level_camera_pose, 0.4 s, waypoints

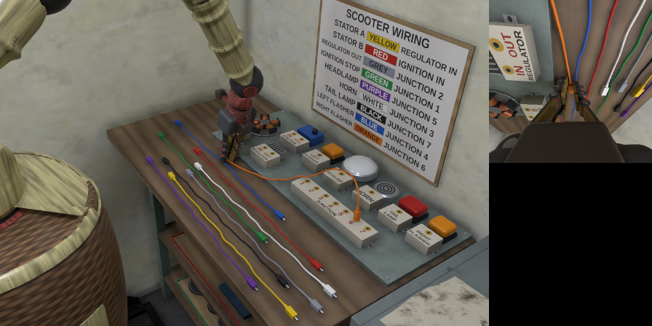R -47 781 1190, -19 94 27, -77 2 -63, 11. Base. Camera 806, 0 56 83, 100 0 0
R488695548481594527423502437011 B500500500

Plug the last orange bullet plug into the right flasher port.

R489692546482594528424505435000
